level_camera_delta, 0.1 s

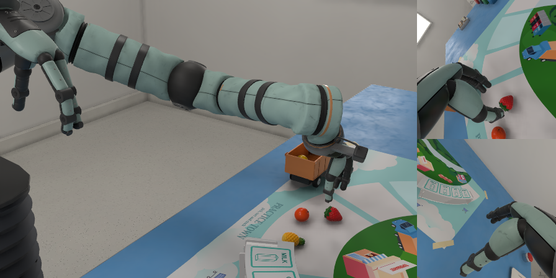R -183 185 507, 0 100 0, 80 0 -60, 81, tips 13 -10 103, 18 89 104, 3 90 105. L 226 422 752, 0 100 0, -58 0 -81, 41, tips 13 -12 105, 18 -66 106, 3 -66 105. Camera 486, 0 40 92, 100 0 0

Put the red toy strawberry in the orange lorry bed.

R500500500500500500500 L500528501500500500500t500500500i500500500m500500500
